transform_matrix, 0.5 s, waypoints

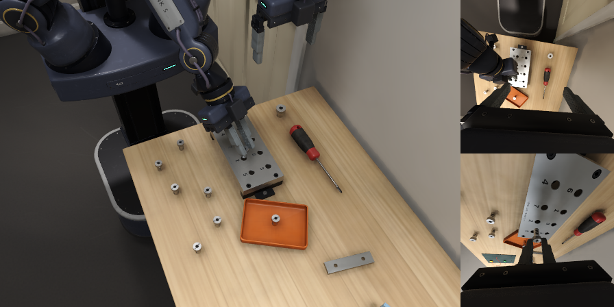R 520 101 893, 56 18 -81, -31 95 0, 17. L 470 209 1088, 0 0 -100, 0 100 0, 110. Camera 947 -161 1567, -51 27 -81, 47 89 0
right matrix: -0.769 -0.309 0.560 0.520 -0.252 0.951 0.179 0.101 -0.588 -0.003 -0.809 0.893; gripper: 0.017
left matrix: -1.000 0.000 -0.003 0.470 0.000 1.000 -0.001 0.209 0.003 -0.001 -1.000 1.088; gripper: 0.110

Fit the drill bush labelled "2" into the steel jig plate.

right matrix: -0.772 -0.305 0.558 0.515 -0.247 0.952 0.179 0.104 -0.586 0.000 -0.810 0.882; gripper: 0.000
left matrix: -1.000 0.000 -0.002 0.470 0.000 1.000 -0.001 0.208 0.002 -0.001 -1.000 1.087
